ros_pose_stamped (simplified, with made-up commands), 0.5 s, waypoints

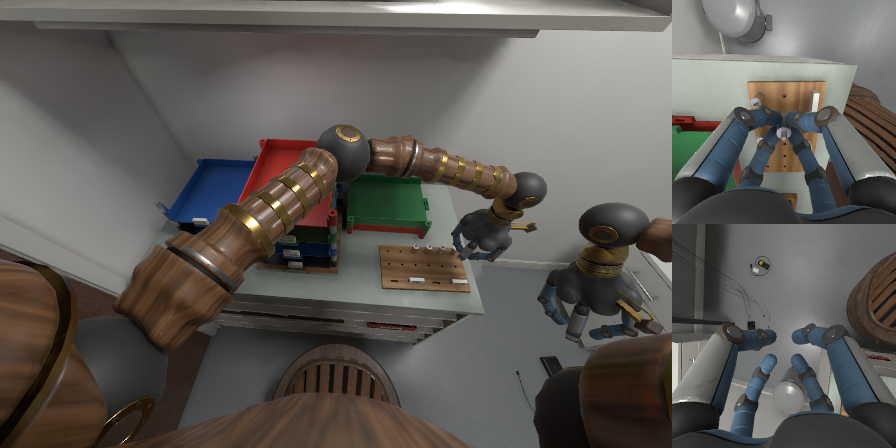R 281 -561 192, -39 -30 -87, 58 65 -49, 38, tips 0 -29 179, 29 0 179, 0 29 179, -29 0 179. L 502 -386 124, 0 -1 -100, -68 -73 1, 13, tips 0 17 178, 17 0 178, 0 -16 178, -16 0 177. Base. Head 5 54. Camera 108 0 769, 59 6 -81, 9 -100 0
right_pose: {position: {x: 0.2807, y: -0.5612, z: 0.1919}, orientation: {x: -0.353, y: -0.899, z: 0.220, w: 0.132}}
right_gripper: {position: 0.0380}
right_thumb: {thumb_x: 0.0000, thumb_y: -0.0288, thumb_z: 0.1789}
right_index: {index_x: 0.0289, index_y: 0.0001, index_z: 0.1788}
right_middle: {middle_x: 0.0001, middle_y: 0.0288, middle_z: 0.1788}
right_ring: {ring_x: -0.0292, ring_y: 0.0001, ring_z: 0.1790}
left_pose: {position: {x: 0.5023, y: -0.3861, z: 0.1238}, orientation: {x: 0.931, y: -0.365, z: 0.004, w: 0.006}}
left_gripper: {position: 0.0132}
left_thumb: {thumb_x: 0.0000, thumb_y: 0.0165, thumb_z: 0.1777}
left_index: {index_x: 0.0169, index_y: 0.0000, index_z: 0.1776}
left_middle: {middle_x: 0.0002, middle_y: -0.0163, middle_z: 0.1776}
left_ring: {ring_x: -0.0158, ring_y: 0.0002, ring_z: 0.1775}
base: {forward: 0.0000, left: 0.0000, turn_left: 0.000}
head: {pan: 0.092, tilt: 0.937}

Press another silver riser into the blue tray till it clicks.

right_pose: {position: {x: 0.2812, y: -0.5604, z: 0.1923}, orientation: {x: -0.353, y: -0.899, z: 0.220, w: 0.132}}
right_thumb: {thumb_x: 0.0000, thumb_y: -0.0297, thumb_z: 0.1791}
right_index: {index_x: 0.0288, index_y: 0.0002, index_z: 0.1788}
right_middle: {middle_x: -0.0007, middle_y: 0.0295, middle_z: 0.1789}
right_ring: {ring_x: -0.0298, ring_y: 0.0001, ring_z: 0.1793}
left_pose: {position: {x: 0.5049, y: -0.2879, z: 0.1910}, orientation: {x: 0.934, y: -0.354, z: 0.005, w: 0.043}}
left_gripper: {position: 0.0000}
left_thumb: {thumb_x: 0.0000, thumb_y: -0.0046, thumb_z: 0.1637}
left_index: {index_x: -0.0132, index_y: -0.0001, index_z: 0.1566}
left_middle: {middle_x: 0.0002, middle_y: 0.0137, middle_z: 0.1567}
left_ring: {ring_x: 0.0142, ring_y: 0.0001, ring_z: 0.1566}
